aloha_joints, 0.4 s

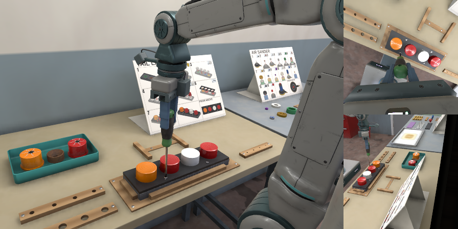R joints -16 -11 -8 117 -3 73 -21, 373 35 1073, 2 -1 -100, 50 -87 2, 31. Torso joints 430. Base. Camera -117 388 1351, 74 -55 -40, -57 -82 6
[-0.285, -0.191, -0.138, 2.051, -0.045, 1.267, -0.359, 0.28, 0.430, 0.000, 0.000, 0.000]

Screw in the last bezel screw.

[-0.161, -0.183, -0.040, 2.059, -0.020, 1.259, 0.571, 0.19, 0.429, 0.000, 0.000, 0.000]
